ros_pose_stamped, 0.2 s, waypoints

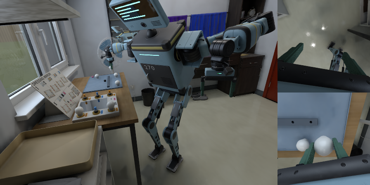R -50 -789 111, -3 -2 -100, -38 -92 3, 48. L 237 460 172, -1 1 -100, 41 -91 -1, 110. Base. Camera 927 646 474, -64 -66 -39, -69 72 -9
right_pose: {position: {x: -0.0496, y: -0.7893, z: 0.1109}, orientation: {x: 0.981, y: -0.196, z: -0.010, w: 0.012}}
right_gripper: {position: 0.0484}
left_pose: {position: {x: 0.2370, y: 0.4602, z: 0.1720}, orientation: {x: -0.978, y: -0.211, z: 0.004, w: 0.004}}
left_gripper: {position: 0.1100}
base: {forward: 0.0000, left: 0.0000, turn_left: 0.000}

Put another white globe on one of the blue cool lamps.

right_pose: {position: {x: -0.0046, y: -0.7641, z: 0.1265}, orientation: {x: 0.994, y: -0.109, z: -0.012, w: 0.008}}
right_gripper: {position: 0.0404}
left_pose: {position: {x: 0.2372, y: 0.4601, z: 0.1717}, orientation: {x: -0.978, y: -0.211, z: 0.004, w: 0.004}}
